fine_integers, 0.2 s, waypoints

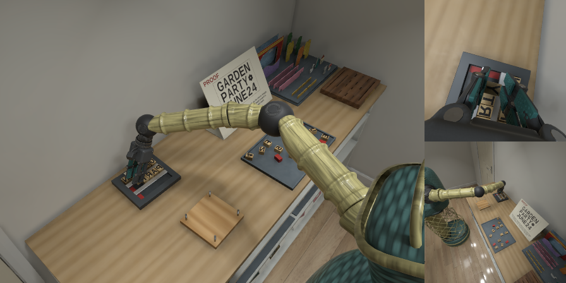R 957 -52 80, -1 43 -90, 100 2 0, 31. Base. Camera 124 343 1149, 50 -50 -71, -70 -71 1
95729,-5239,8004,-19555,-19936,-4319,3103,0,0,0

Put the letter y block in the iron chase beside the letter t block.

95672,-5196,7657,-19460,-20011,-4299,2325,0,4,0
